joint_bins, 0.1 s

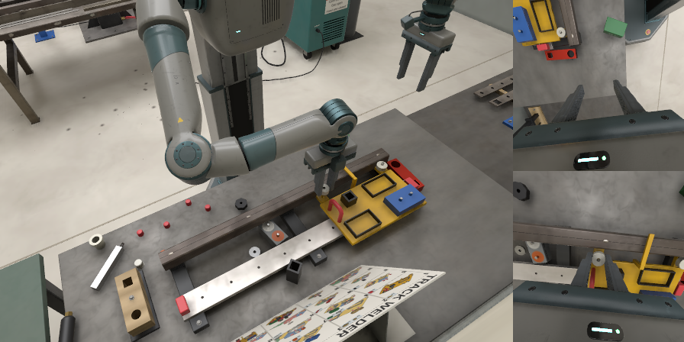R joints 58 19 -77 104 -119 98 -96, 521 -27 100, -1 0 -100, 9 100 0, 29. L joints 88 73 -93 134 86 -87 149, 423 362 258, 0 0 -100, -100 3 0, 69. Torso joints 830. Base. Camera 926 -448 835, -58 30 -76, 51 86 -5

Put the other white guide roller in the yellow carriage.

127 128 127 127 127 127 128 0 128 128 128 128 128 128 128 137 128 128 128 128
